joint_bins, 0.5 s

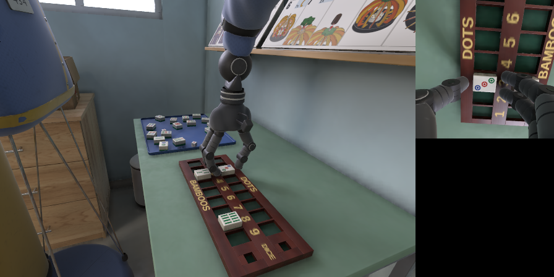R joints 101 39 -118 124 -68 -5 -13, 601 -180 841, 0 0 -100, -100 -9 0, 52, tips 0 -38 177, 15 36 179, -15 36 179. Torso joints 690. Camera 406 -655 1141, 25 88 -40, 96 -26 3

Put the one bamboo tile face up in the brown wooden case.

135 118 134 140 124 134 151 87 128 128 128 128 128 128 128 128 128 128
